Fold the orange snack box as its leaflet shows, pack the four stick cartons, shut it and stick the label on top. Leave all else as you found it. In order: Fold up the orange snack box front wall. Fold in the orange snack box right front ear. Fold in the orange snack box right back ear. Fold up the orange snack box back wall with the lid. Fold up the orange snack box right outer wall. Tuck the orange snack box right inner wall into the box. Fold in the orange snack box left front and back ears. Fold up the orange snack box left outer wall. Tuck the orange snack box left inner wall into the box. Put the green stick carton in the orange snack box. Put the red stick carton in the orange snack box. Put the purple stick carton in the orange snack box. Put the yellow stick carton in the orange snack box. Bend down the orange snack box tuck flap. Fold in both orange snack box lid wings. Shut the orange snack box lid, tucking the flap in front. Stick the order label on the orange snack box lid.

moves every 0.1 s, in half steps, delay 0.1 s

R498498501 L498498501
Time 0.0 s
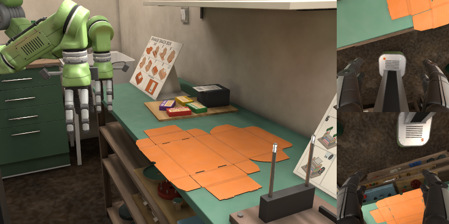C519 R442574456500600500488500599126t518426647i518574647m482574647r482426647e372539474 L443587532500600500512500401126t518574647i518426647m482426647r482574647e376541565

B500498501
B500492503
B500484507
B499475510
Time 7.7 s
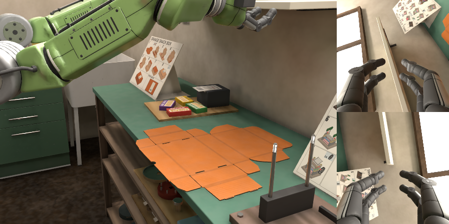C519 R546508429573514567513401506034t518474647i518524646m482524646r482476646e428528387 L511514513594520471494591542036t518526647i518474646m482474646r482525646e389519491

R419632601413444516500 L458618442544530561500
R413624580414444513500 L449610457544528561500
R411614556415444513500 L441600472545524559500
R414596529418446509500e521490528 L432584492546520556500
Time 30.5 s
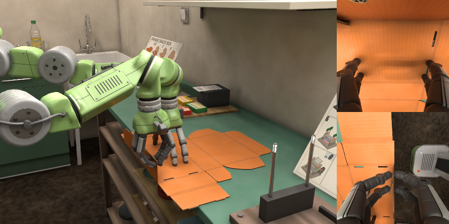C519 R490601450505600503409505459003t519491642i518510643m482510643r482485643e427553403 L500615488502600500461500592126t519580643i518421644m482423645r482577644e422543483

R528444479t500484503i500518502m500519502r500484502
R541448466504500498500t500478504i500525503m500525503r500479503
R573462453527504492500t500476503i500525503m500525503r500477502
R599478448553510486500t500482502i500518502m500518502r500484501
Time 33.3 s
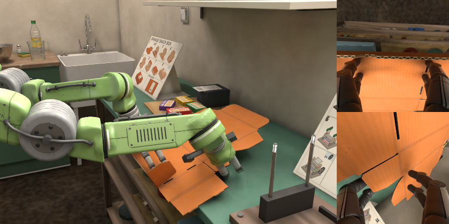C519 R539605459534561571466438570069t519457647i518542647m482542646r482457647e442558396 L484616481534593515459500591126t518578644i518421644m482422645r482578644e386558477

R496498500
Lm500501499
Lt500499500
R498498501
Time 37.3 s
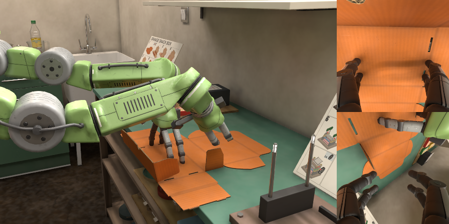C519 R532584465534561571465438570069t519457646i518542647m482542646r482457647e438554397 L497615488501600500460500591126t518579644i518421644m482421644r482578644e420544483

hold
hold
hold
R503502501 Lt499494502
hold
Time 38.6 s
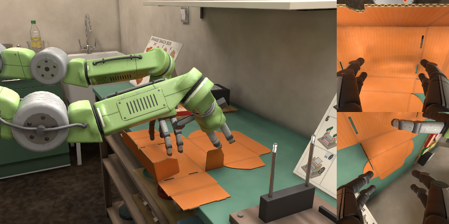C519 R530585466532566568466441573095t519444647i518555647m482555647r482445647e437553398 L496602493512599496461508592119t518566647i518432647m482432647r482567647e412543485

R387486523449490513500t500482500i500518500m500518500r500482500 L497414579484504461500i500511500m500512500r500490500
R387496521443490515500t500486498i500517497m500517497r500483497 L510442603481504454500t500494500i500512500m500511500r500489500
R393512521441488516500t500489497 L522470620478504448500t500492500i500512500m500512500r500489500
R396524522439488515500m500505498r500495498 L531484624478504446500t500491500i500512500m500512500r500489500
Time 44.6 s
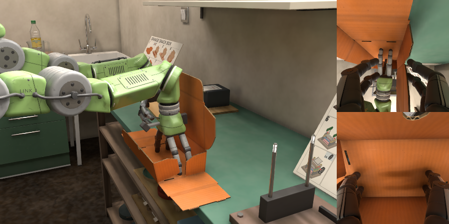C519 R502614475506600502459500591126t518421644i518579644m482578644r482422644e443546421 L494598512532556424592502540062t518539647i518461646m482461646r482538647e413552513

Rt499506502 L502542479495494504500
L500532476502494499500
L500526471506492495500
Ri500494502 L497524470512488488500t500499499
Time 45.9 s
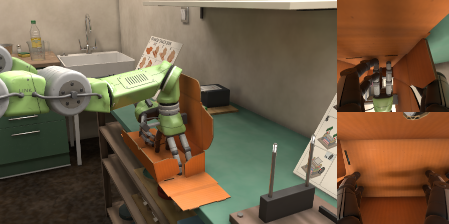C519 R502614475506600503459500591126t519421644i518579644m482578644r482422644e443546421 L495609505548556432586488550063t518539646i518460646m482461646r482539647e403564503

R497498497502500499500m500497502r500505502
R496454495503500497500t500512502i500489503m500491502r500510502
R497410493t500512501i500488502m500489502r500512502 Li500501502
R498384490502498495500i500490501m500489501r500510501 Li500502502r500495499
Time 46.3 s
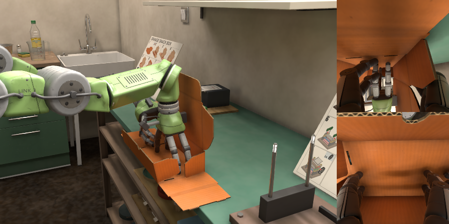C519 R502609475507600503459500591124t518431647i518571647m482572646r482429646e441544420 L495609505548556432586488550063t518538646i518459646m482461646r482539647e403564503

R500396471497494493500t500502500i500489500m500488500r500511500 Li500503502
R509426434488482488500t500504500i500489500m500489500r500512500
R519454399477472484500t500507500i500489500m500489500r500511500
R526470376472466482500t500508500i500489500m500489500r500512500 Lt500499500
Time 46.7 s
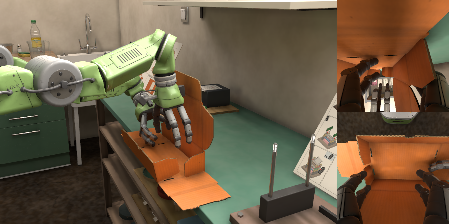C519 R503591466514599499452507587104t518437647i518557647m482557647r482443647e437540414 L495609505547556432586488550063t518539646i518460647m482461646r482539647e403564503

R526478371470462478500t500508500i500489500m500488500r500512500
R517488375469458475500t500508500i500489500m500489500r500512500 Li500503501
R509500386467456471500t500508500i500489500m500488500r500512500
R499512402464450466500t500509500i500490500m500495500r500505500
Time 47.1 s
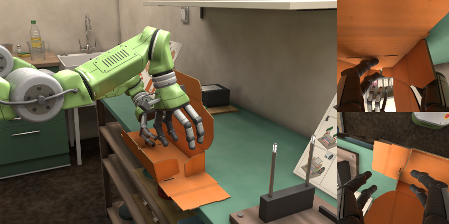C519 R508587441532594486433532567080t518448647i518544647m482544647r482457647e427548403 L495609505547556432586488550063t518539647i518460647m482461646r482539647e403564503

R491524414464446459500t500509500i500495500m500495500r500505500
R486532421462442456500t500509500i500496500m500496500r500503500
R483536424463440453500t500509500
R481542430462440451500t500507499i500486498m500486498r500514498
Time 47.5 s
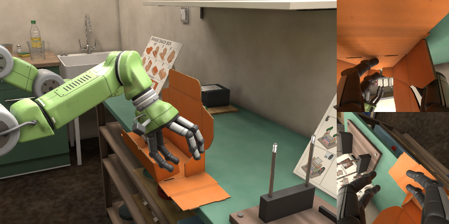C519 R507591424562577483428564528062t518459647i518537647m482538647r482463647e406559386 L495609505547556432586488550063t518539647i518461647m482461646r482539647e404564503

R475554437462438451500t500501500i500499500m500499500r500501500
R469572448462438451500t500501500i500502500
R469572461468448460500
R479544483482468475500
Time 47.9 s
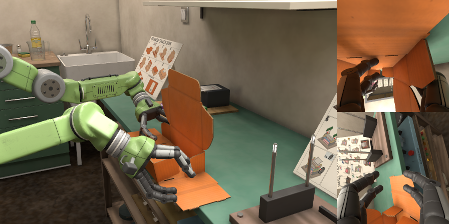C519 R503603413587550499451585482055t518463647i518534647m482534647r482466647e382562373 L495609505547556432586488550062t518539647i518461647m482461646r482539647e404564504

hold
R500502500
hold
hold
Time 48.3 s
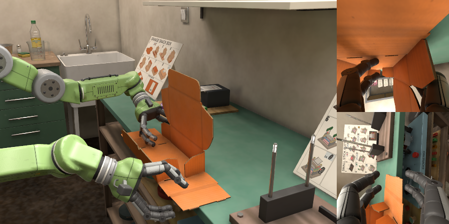C519 R502606412590543505459587474056t518464647i518535647m482536647r482465647e380563372 L495609505547556432586488550063t518539647i518461647m482461646r482539647e404564503

Lt500497500
hold
R501500497
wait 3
L500516496
L503516497
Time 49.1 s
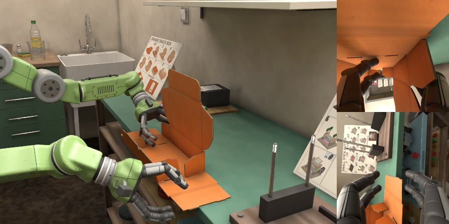C519 R502606411590543505459587474056t518464647i518535647m482536647r482465647e379563372 L495609505547556432586488550062t518539647i518461647m482461646r482539647e404564504

hold
hold
hold
L505516496i500504501
hold
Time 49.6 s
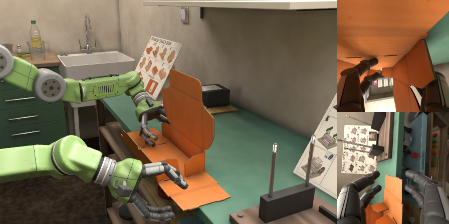C519 R501606411590543505459587474056t518464647i518535647m482536647r482465647e379563372 L495609505547556432586489550063t518538647i518460647m482461646r482538646e404563504

L505516496t500499500i500506501r500496500
hold
Lt500501500i500508501
Lr500497500
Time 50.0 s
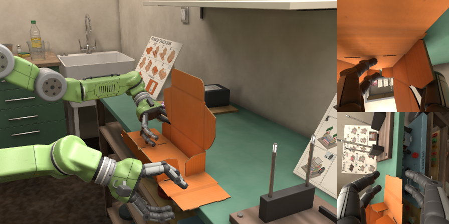C519 R501606411590543505459588474056t518464647i518535647m482536647r482465647e379563372 L496609506547556432586489550065t518538647i518458647m482461646r482538647e405563504

Li500509501
Li500510501
R503506501 Lt500501501r500498500
R506526504e508518503 Li500511500e492506493
R514544507500502500500e517530508 Li500511500e492504493
R540534519e538530520 Li500512500
R560508530e554520530 Lt500500499
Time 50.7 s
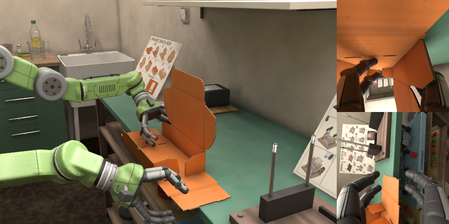C519 R503612412590543504459588474056t518464647i518535647m482536647r482465647e383567374 L496609506547556432586489550065t518539648i518459647m482461646r482539647e405562504

R550484523e540506524 Li500512500
R522472510499498503500e513494509 Le492512493
R503460503500496504500e496488500 Li500513500
R499452503499496503500
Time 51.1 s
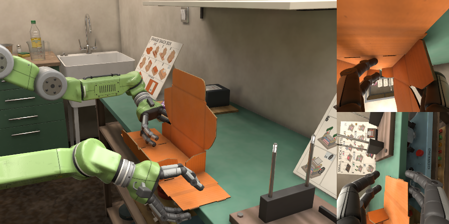C519 R511608416590544504459587474056t518464647i518535647m482536647r482465647e388567377 L496609506547556432586489550065t518539647i518459647m482461646r482539647e405563504

R499448507499496503500 Li500514500r500498500
R497450512500494504500
R499446518501494506500
R497448521504494509500 Lr500498499
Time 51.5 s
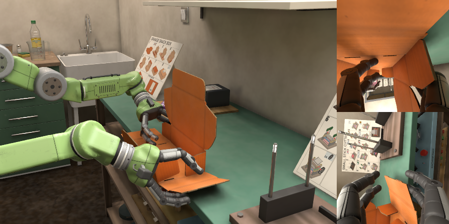C519 R510598418588546507457586472056t518464647i518535647m482537647r482465647e388564377 L496609506547556432586489550064t518539647i518460647m482461646r482539647e405562504

R496450526509494514500m500498499e511498504 Li500514499e493506494
R496454528512494516500m500497499e516504510
R495460533515494522500e525504515
R494464536520496528500m500497500e532496521 Lt501499500r500497500
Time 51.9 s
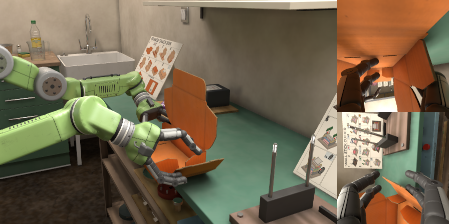C519 R509588423583554514450583475056t518464647i518535647m482537646r482465647e391563378 L496609505547556432586489550061t518539647i518462646m482461646r482539646e405562504

R497472537522496534500m500497500 Le493512494
R502480537523496536500 Li500510500
R509490538522498534500 Lt500499500
R518492538520502533500 Lr500497501
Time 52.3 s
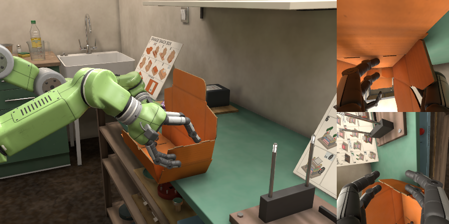C519 R508583431569568525433573486056t518464647i518536647m482536646r482465647e400562384 L496609505547556432586489550060t519539647i518463646m482461646r482539646e405563504

R526498537514508531500m500498500 Lt499500500i500509500
R531500534511510528500 Lt499500500i500508500
R532502531507510525500
R529502529506510523500 Li500507500
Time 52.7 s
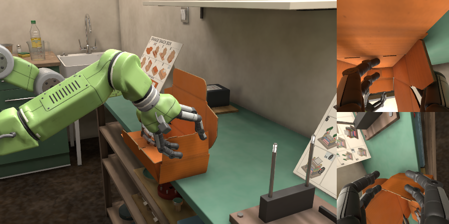C519 R512583438555578529419559496056t518464647i518536647m482534646r482465647e413558390 L496609506547556432586489550060t518539647i518463647m482461646r482539647e405563504

R522502525505510520500
R515504519504508518500m500501500 Li500506500
R508518512503510516500
R503532505504512514500 Li500506500
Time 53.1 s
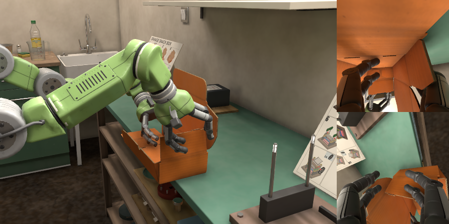C519 R516584443545585528412547503056t518464647i518536647m482534646r482465647e422555395 L496609506547556432586489550060t518539647i518463646m482461646r482539647e405563504

R501540502502516514500m500501500
R502536499503520516500 Li500505500r500497499
R500526500504528522500m500502500
R498514501504534527500 Lr500498499
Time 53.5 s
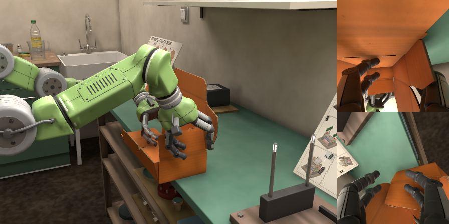C519 R516591443539589525408536515056t518464647i518536647m482534646r482465647e425554396 L496609506547556432586489550060t518539647i518463646m482461646r482539647e405563504

R497506503502536528500 Li500504501r500498500
R497504508500538529500m500502500
R493504510498540529500 Lt500501500
R493502510497540528500 Li500503501
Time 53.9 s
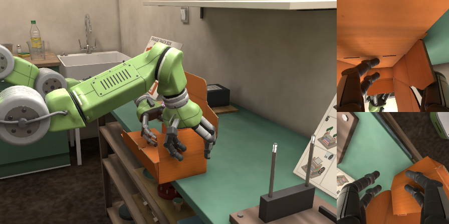C519 R515593443526595517410517539056t518464647i518536647m482535646r482465647e433549400 L496609506547556432586489550060t518539647i518463646m482461646r482539646e405563504

R494500507499528516500m500503501
Li500503501
Rm500504501 Li500503501
Li500502501
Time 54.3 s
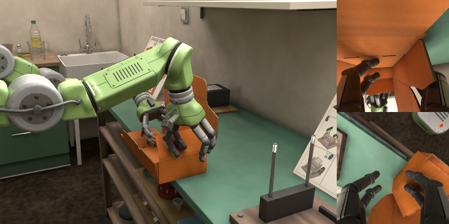C519 R514593444519597513416509553056t518464647i518536647m482534647r482465647e435546402 L496609506547556432586489550061t518540647i518462646m482461646r482539646e405563504

R499502503499502503500t500503500i500497500m500499500r500503500 Lt500499500
R494502507498516510500t500509500i500492500m500492500r500509500
R491504513495530518500t500512500i500488500m500490500r500512500
R487504519493540523500t500504499i500495499m500495499r500505499 Li500501501r500499500
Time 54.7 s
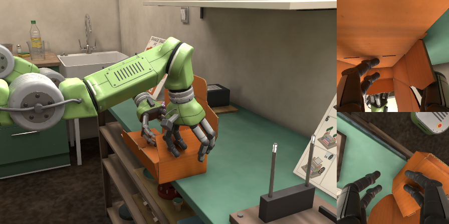C519 R513593444515598511419505559046t518469647i518531647m482529647r482469647e437544403 L496609506547556432586489550061t518539647i518462646m482461646r482539646e405563504

R486506522491544524500t500513496i500481494m500482494r500519494 Lt501500500
R484506523490544520500t500522491i500469487m500470487r500531487
R484506523491542515500t500524491i500468486m500470487r500532486 Li500501501
R484508523493542508500t500493504i500510505m500515506r500489505
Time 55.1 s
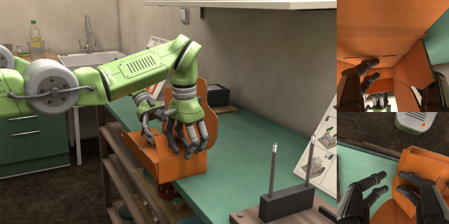C519 R510594448502600503440499580001t518489641i518506639m482504639r482492640e443538409 L496609506547556432586489550061t519539647i518462646m482461646r482539646e405563504

R488510521496540502500m500525510 Li500500501
R493514519498526501500i500519508m500529509 Lt499500500
R497518517i500511503m500524505 Li500500502
R498524514i500509502m500521504 Li500499502
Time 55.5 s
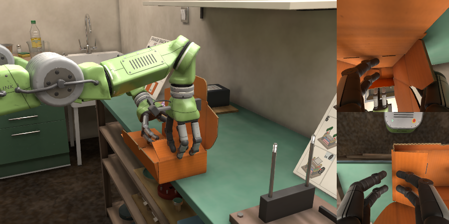C519 R508596452500600500460500592024t518478647i518518645m482518645r482478646e443537411 L496609506547556432586489550061t519539647i518462646m482461646r482539646e405563504

R498530510i500508502m500520504
R499532507i500507502
R502532504i500506502 Li500498501
R503528501m500492499
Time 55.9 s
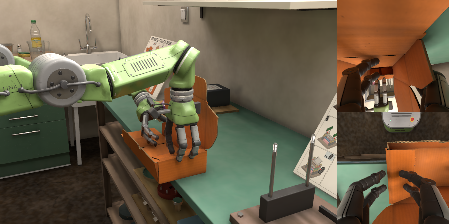C519 R508600454499600500460499592031t518477647i518524646m482537649r482477647e444538412 L496609506547556432586489550061t518539647i518462647m482461646r482539647e405563504

R502524499m500486498
R501516497i500500501
R501510497i500498501m500492498
Ri500498500m500494498 Li500498501
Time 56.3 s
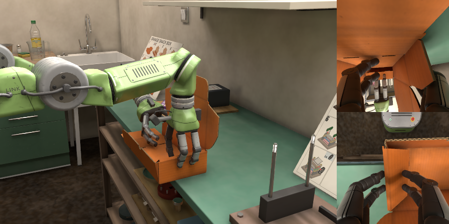C519 R508604454499600500460499592035t518477647i518528648m482528648r482477647e444540412 L496609506547556432586489550062t518539647i518462647m482461646r482539647e405563504

R501504497i500497500m500493498
Ri500497499m500493498
hold
Rt500501499i500497499m500494499r500501500
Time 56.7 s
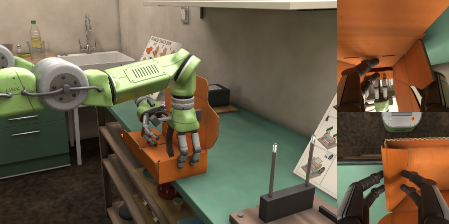C519 R508604454499600500460499592033t518476647i518525647m482525647r482476647e444540412 L496609506547556432586489550062t518539647i518462647m482461646r482539647e405563504

Ri500497499m500494499
Rt500507498i500489497m500490497r500509497 Li500497501
R500504496m500491497r500510497
R502506495m500492498 Lr500499501
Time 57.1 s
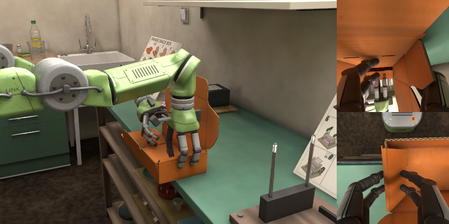C519 R508604454500600500460500591030t518477646i518523647m482523646r482477647e444540412 L496609506547556432586489550062t518539647i518461647m482461646r482539647e405563504

R502506495t500506499r500509498
R502504495t500506498i500491497m500493498r500509497
R501502493i500490496m500491497r500509497 Lr500499500
R503502492t500506498i500488496m500489497r500509497 Lt501500500
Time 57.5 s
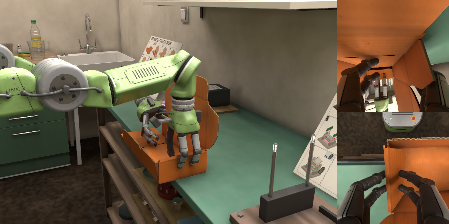C519 R508605453500600500460500591022t518482645i518520646m482520645r482482645e444540411 L496609506547556432586489550062t518539647i518461647m482461646r482539647e405563504

R503500492i500486495m500488496r500509497
Rt500506498i500485495m500486495r500510497 Li500497501r500499499
R503498492t500506498i500484494m500485494r500510496
Rt500507498i500482494m500484494r500511496
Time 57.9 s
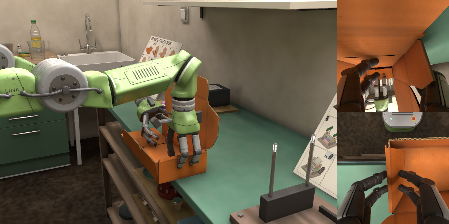C519 R509605453499600500459499591020t518484645i518520646m482520645r482484644e444540411 L497609506547556432586489550062t519539647i518461646m482461646r482539647e405563504

Ri500481493m500483494r500512496 Lt499500500
Rt500507497i500480492m500481493r500513495
Rt500508496i500479491m500480492r500514494
Rt500509496i500478491r500515494
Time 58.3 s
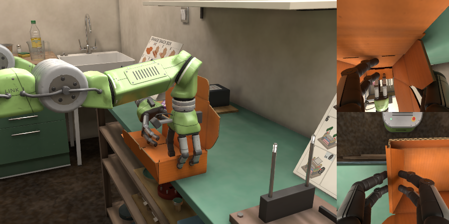C519 R509605453499600501459499591018t518485645i518519646m482519645r482485644e444540411 L497609506547556432586489550062t518539647i518461646m482461646r482539646e405563504

Rt500510496i500477490m500479491r500517493
Ri500476489m500478490r500518492
Rt500511495i500475488m500476489
Rt500512495i500474488m500475489r500519492
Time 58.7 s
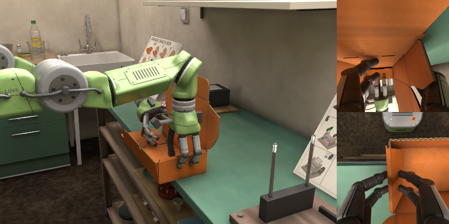C519 R509605453499600501460499591017t518485644i518518646m482518645r482485644e444540411 L497609506547556432586489550062t518539647i518461646m482461646r482539646e405563504

Ri500473487m500474488r500520491
Rt500513494i500472486m500473487r500522490
Rt500514493i500471485m500472486r500523489
Rt500515493m500471485r500524488
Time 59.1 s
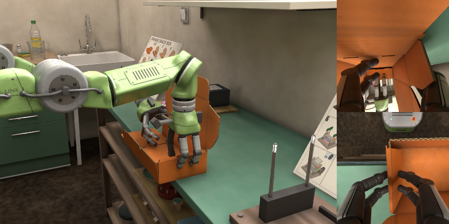C519 R509605453499600501460499591016t518485644i518518645m482518645r482486644e444540411 L497609506547556432586489550062t518539647i518461646m482461646r482539646e405563504

R502496495i500469484r500525488
R502494495t500516493i500468483m500469484r500526487
Rt500517492i500467482m500468482r500527486
R505494496i500466480m500467481r500528485
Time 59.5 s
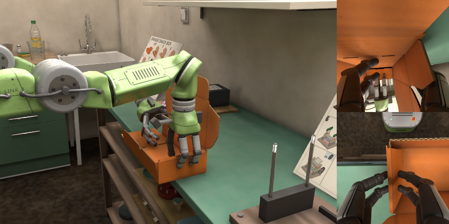C519 R509605453499600501460499591015t518486644i518517645m482517645r482486644e444540411 L497609506547556432586489550062t518539647i518461646m482461646r482539646e405563504

Rt500518491i500465480m500466481 Lr500499500
Rt500519491i500465479m500466480r500529484
Lr500499501
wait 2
R502494495
